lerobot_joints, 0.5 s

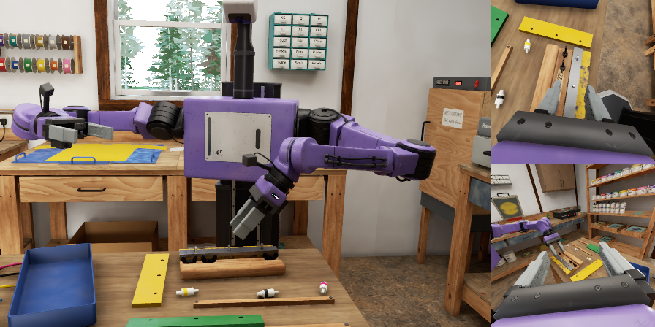R joints 136 93 49 110 154 64 -101, 481 -267 274, 32 95 -7, 95 -31 5, 94. L joints 71 57 107 120 70 68 -30, 475 75 81, 21 -59 -78, -94 -33 -1, 46. Torso joints 649. Camera 1383 243 413, -97 -17 -20, -17 98 2
{"right_j1.pos": 136.0, "right_j2.pos": 92.9, "right_j3.pos": 49.1, "right_j4.pos": 109.8, "right_j5.pos": 153.6, "right_j6.pos": 64.0, "right_j7.pos": -100.5, "right_grip.pos": 100, "left_j1.pos": 70.9, "left_j2.pos": 57.3, "left_j3.pos": 107.0, "left_j4.pos": 120.0, "left_j5.pos": 70.1, "left_j6.pos": 67.5, "left_j7.pos": -30.3, "left_grip.pos": 49, "t1.pos": 649.4}

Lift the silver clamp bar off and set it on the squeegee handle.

{"right_j1.pos": 136.0, "right_j2.pos": 92.9, "right_j3.pos": 49.1, "right_j4.pos": 109.8, "right_j5.pos": 153.5, "right_j6.pos": 64.0, "right_j7.pos": -100.5, "right_grip.pos": 100, "left_j1.pos": 68.8, "left_j2.pos": 58.0, "left_j3.pos": 107.8, "left_j4.pos": 120.6, "left_j5.pos": 71.0, "left_j6.pos": 63.8, "left_j7.pos": -30.0, "left_grip.pos": 49, "t1.pos": 649.4}
